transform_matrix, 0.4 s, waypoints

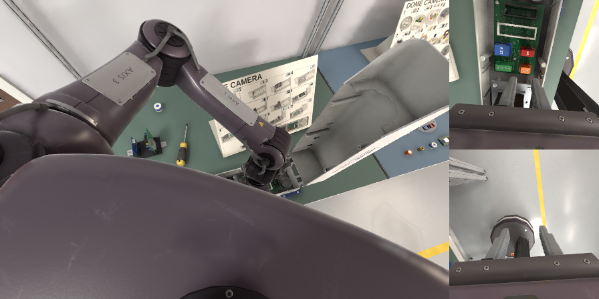R 109 -540 1053, -1 0 -100, -87 -50 0, 50. L 283 -16 947, 0 0 -100, -79 -61 0, 25. Base. Head 20 66. Camera 109 16 1608, 38 14 -91, 34 -94 0
right matrix: 0.502 -0.865 -0.005 0.109 -0.865 -0.502 0.001 -0.540 -0.004 0.004 -1.000 1.053; gripper: 0.050
left matrix: 0.611 -0.792 -0.001 0.283 -0.792 -0.611 0.001 -0.016 -0.001 0.000 -1.000 0.947; gripper: 0.025
base: 0.000 0.000 0.000
head: 0.349 1.151

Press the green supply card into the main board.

right matrix: 0.502 -0.865 -0.005 0.109 -0.865 -0.502 0.000 -0.540 -0.002 0.005 -1.000 1.054
left matrix: 0.812 -0.584 0.001 0.292 -0.584 -0.812 -0.001 0.056 0.001 0.000 -1.000 1.013
